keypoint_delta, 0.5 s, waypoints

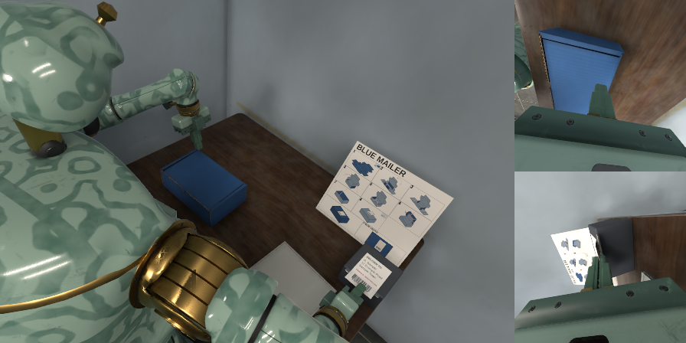R 311 727 332, 70 25 67, -17 97 -18, 0. L -140 665 770, 17 98 -11, 67 -3 74, 0. Base. Camera 1532, 6 71 71, 100 -8 0

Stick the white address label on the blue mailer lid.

R495486495500509498501500499 L500500500 B500500500
